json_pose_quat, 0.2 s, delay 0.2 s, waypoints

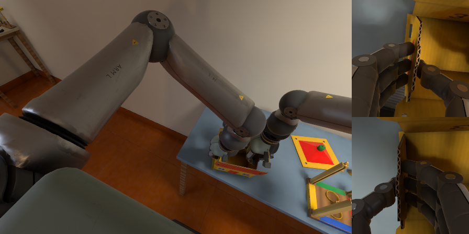R 523 -128 92, 1 -1 -100, -24 97 -1, 0, tips 0 -17 143, 23 -2 145, 0 -3 145, -23 -3 144. L 477 5 110, 30 6 -95, 23 -97 1, 0, tips 0 11 144, 23 -4 146, 0 -5 147, -23 -7 147. Base. Camera 122 33 702, 58 27 -77, 43 -90 0
{"right": {"position": [0.523, -0.128, 0.092], "rotation": [0.006, -0.119, 0.993, -0.006], "gripper": 0.000, "thumb": [0.000, -0.017, 0.143], "index": [0.023, -0.002, 0.145], "middle": [0.000, -0.003, 0.145], "ring": [-0.023, -0.003, 0.144]}, "left": {"position": [0.477, 0.005, 0.110], "rotation": [0.014, -0.981, -0.115, -0.154], "gripper": 0.000, "thumb": [0.000, 0.011, 0.144], "index": [0.023, -0.004, 0.146], "middle": [0.000, -0.005, 0.147], "ring": [-0.023, -0.007, 0.147]}, "base": [0.000, 0.000, 0.000]}

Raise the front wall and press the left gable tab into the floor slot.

{"right": {"position": [0.521, -0.127, 0.082], "rotation": [0.002, -0.122, 0.993, -0.004], "thumb": [0.000, 0.009, 0.129], "index": [0.023, -0.017, 0.138], "middle": [0.000, -0.016, 0.138], "ring": [-0.023, -0.016, 0.137]}, "left": {"position": [0.482, 0.008, 0.103], "rotation": [0.012, -0.983, -0.101, -0.151], "thumb": [0.000, 0.001, 0.140], "index": [0.023, -0.003, 0.146], "middle": [0.000, 0.004, 0.143], "ring": [-0.023, 0.002, 0.143]}}
